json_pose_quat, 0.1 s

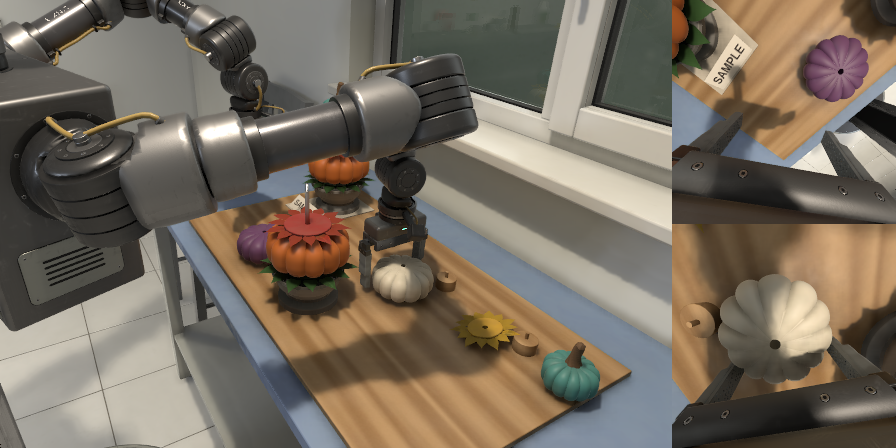R 556 -298 34, 0 1 -100, -96 29 0, 110. L 506 56 144, 0 -1 -100, -98 -22 0, 110. Base. Camera -135 -777 583, 65 59 -47, 68 -74 2
{"right": {"position": [0.556, -0.298, 0.034], "rotation": [0.001, -0.595, 0.804, 0.003], "gripper": 0.110}, "left": {"position": [0.506, 0.056, 0.144], "rotation": [0.003, 0.780, -0.626, 0.001], "gripper": 0.110}, "base": [0.000, 0.000, 0.000]}

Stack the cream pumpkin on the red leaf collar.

{"right": {"position": [0.553, -0.305, 0.030], "rotation": [0.001, -0.595, 0.804, 0.002]}, "left": {"position": [0.505, 0.056, 0.144]}}
